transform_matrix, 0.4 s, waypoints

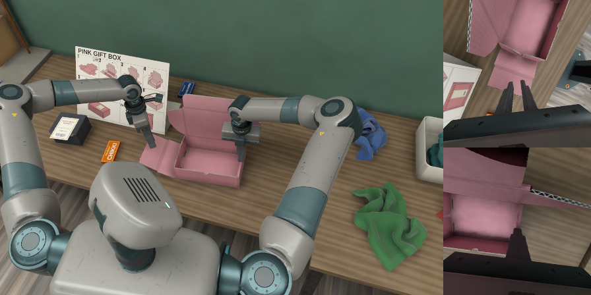R 626 -126 868, 0 0 -100, -4 -100 0, 0. L 629 212 900, -5 -13 -99, -89 -44 11, 20. Base. Camera -182 -219 1972, 60 12 -79, 16 -99 -3
right matrix: 0.999 -0.037 -0.002 0.626 -0.037 -0.999 -0.002 -0.126 -0.002 0.002 -1.000 0.868; gripper: 0.000
left matrix: 0.446 -0.893 -0.053 0.629 -0.890 -0.436 -0.132 0.212 0.095 0.106 -0.990 0.900; gripper: 0.020
base: 0.000 0.000 0.000

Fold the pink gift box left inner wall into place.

right matrix: 0.999 -0.037 -0.003 0.627 -0.037 -0.999 -0.002 -0.127 -0.003 0.002 -1.000 0.861
left matrix: 0.884 -0.458 -0.087 0.634 -0.457 -0.814 -0.357 0.294 0.093 0.356 -0.930 0.883
